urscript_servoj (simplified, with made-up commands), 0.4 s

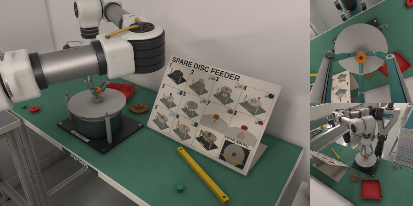R joints 97 34 -89 99 -85 94 -150, 482 -60 166, -1 0 -100, 82 58 0, 31, tips 0 -23 199, 19 10 199, -19 10 199. Torso joints 374. Base. Camera -64 -774 627, 67 54 -51, 62 -78 0
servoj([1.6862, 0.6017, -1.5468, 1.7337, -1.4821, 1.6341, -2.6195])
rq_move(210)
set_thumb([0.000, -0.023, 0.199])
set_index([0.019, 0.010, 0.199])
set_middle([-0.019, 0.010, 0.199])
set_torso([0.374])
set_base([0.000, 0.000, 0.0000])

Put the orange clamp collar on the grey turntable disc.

servoj([1.6642, 0.6007, -1.5603, 1.7404, -1.5102, 1.6144, -2.6142])
rq_move(231)
set_thumb([0.000, -0.012, 0.196])
set_index([0.008, 0.002, 0.195])
set_middle([-0.009, 0.001, 0.195])
